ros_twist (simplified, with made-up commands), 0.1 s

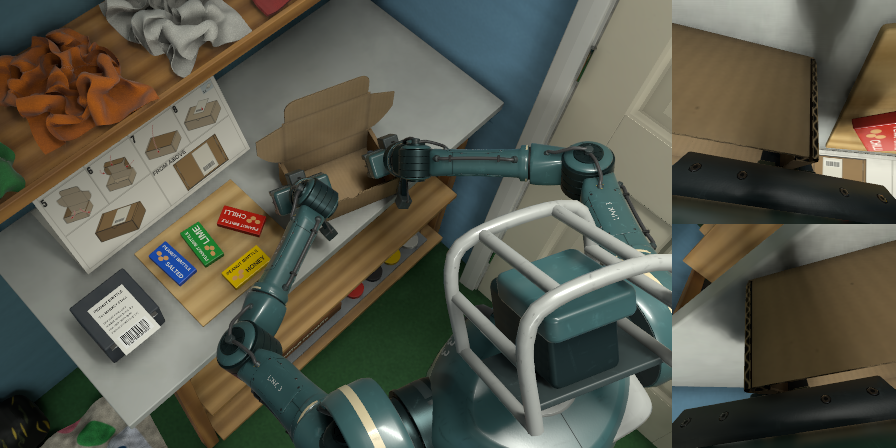R 637 -123 26, 64 0 -77, 1 100 0, 10. L 634 77 26, 62 0 -78, 1 100 1, 9. Base. Camera -104 370 1360, 41 -23 -88, -43 -90 3

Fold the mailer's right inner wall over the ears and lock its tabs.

right_twist: {linear: {x: 0.000, y: 0.000, z: 0.000}, angular: {x: 0.00, y: 0.00, z: 0.00}}
right_gripper: {position: 0.007}
left_twist: {linear: {x: 0.000, y: 0.000, z: 0.000}, angular: {x: 0.00, y: 0.00, z: 0.00}}
left_gripper: {position: 0.004}
cmd_vel: {linear: {x: 0.000, y: 0.000}, angular: {z: 0.00}}
